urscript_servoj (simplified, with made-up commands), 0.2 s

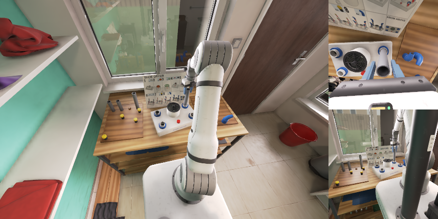R joints 18 36 89 0 55 -30, 623 -181 232, 1 0 -100, 21 -98 0, 44. Torso joints 521. Base. Head -12 49. Camera 0 134 790, 65 -13 -75, -20 -98 0
servoj([0.3128, 0.6227, 1.5521, 0.0052, 0.9614, -0.5295])
rq_move(153)
set_torso([0.521])
set_base([0.000, 0.000, 0.0000])
set_head([-0.2012, 0.8518])

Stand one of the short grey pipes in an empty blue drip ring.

servoj([0.3127, 0.6160, 1.5480, 0.0052, 0.9717, -0.5294])
